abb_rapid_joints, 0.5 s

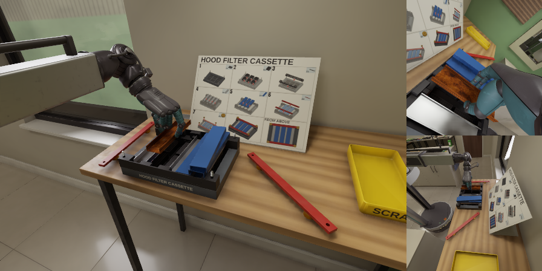R joints 17 89 247 -37 -88 91, 728 -330 114, 1 -1 -100, -29 -96 1, 39, tips 15 20 122, 23 74 123, 6 74 123, -8 28 66, -17 30 57. Torso joints 710. Base. Camera 171 -512 425, 85 13 -50, 12 -99 -6
MoveAbsJ [17.4,88.7,247.0,-37.4,-88.0,90.6], vmax, fine, tool0;
g_MoveTo 39.3;
Set_thumb [15.2,19.6,121.6];
Set_index [23.4,73.8,122.8];
Set_middle [6.0,73.9,122.7];
Set_ring [-7.7,28.4,65.7];
Set_little [-16.8,30.4,57.2];
Set_torso [709.5];
Set_base [0.0,0.0,0.0];

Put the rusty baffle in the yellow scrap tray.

MoveAbsJ [18.0,89.6,244.8,-37.4,-88.0,89.1], vmax, fine, tool0;
g_MoveTo 24.7;
Set_thumb [16.3,34.6,117.9];
Set_index [22.9,65.4,121.7];
Set_middle [6.5,65.5,120.7];
Set_ring [-7.7,28.3,63.0];
Set_little [-16.3,30.4,57.5];
Set_base [0.0,0.1,0.0];
